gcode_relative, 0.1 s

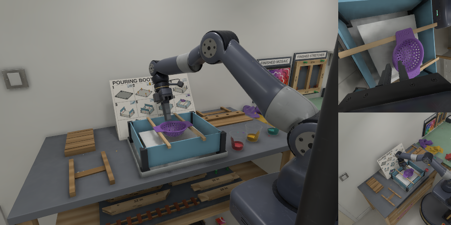R 554 225 122, -42 -3 -91, -91 -3 42, 20. Base. Camera -238 467 443, 90 -28 -34, -31 -95 -4

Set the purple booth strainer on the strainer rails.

G91 G1 X0.0 Y0.0 Z0.0 A0.0 B0.0 C0.0 S27.5
